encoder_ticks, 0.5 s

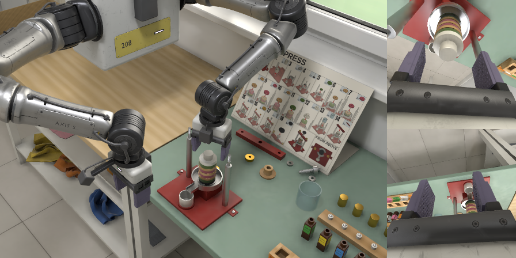R joints 111 61 -124 112 94 -72 -43, 471 -341 246, 0 0 -100, -100 0 0, 60. L joints 94 7 -113 101 90 -67 -156, 432 -47 175, 0 0 -100, 93 36 0, 74. Torso joints 370. Base. Camera 1067 -728 994, -56 54 -63, 68 73 2
3316,2738,635,3320,3119,1227,1562,60,3121,2133,763,3197,3073,1282,268,74,370,0,0,2048

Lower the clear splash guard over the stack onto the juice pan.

3314,2738,634,3320,3118,1228,1562,60,3128,2229,764,3098,3121,1270,277,74,372,0,0,2048
